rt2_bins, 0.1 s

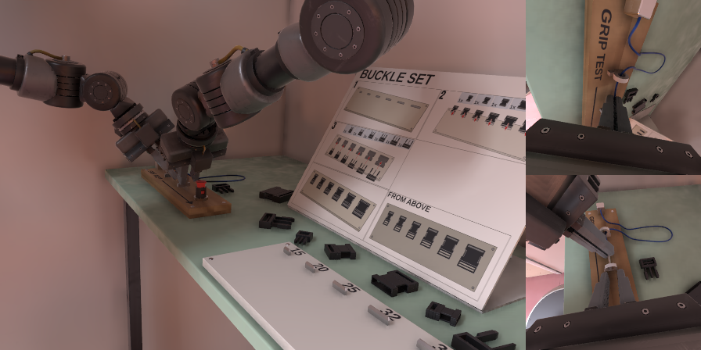R 370 -144 826, 54 38 -76, 72 -67 18, 16. L 407 -98 820, 25 -58 -77, 58 -54 60, 3. Base. Camera -436 -539 1064, 93 28 -25, 30 -95 4

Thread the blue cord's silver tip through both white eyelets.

0 128 128 128 128 128 128 219 125 125 128 128 128 128 254 128 128 128
